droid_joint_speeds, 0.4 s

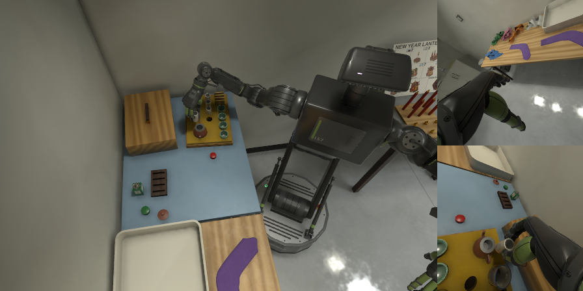R joints -38 23 96 106 73 -98 -44, 46 -614 168, 0 -1 -100, 97 -25 0, 22, tips 15 26 124, 24 63 125, 6 63 125, -10 43 56, -22 42 51. L joints 47 69 -16 117 78 -91 17, 434 337 344, 0 1 -100, -96 29 1, 96, tips 15 12 123, 21 -106 124, 4 -106 125, -13 -107 122, -28 -104 102. Torso joints 461. Base. Camera 800 -146 1236, -50 -22 -84, -41 91 0

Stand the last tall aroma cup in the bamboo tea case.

[-0.16, -0.42, 0.15, -0.21, 0.20, 0.01, -0.70, 0.92, 0.000, 0.000, 0.000, 0.000, 0.000, 0.000, 0.000, 0.000, 0.000, 0.000, 0.000, 0.000, 0.000, 0.000, 0.000, 0.00, 0.00, 0.00, 0.00, 0.00, 0.00, 0.00, 0.00, 0.000, 0.000, 0.000, 0.000, 0.000, 0.000, 0.000, 0.000, 0.000, 0.000, 0.000, 0.000, 0.000, 0.000, 0.000, 0.000, 0.000, 0.000, 0.000]
